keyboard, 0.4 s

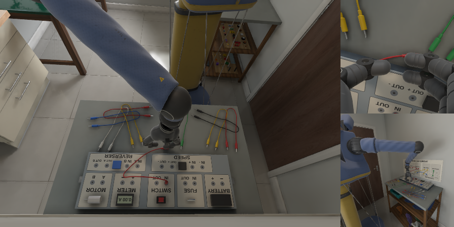R 11 730 274, -11 99 -1, 98 11 18, 19, tips 0 -22 159, 15 20 160, -15 20 160. Base. Camera 793, 7 86 51, 100 -8 0

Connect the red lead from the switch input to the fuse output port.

> f13 w1
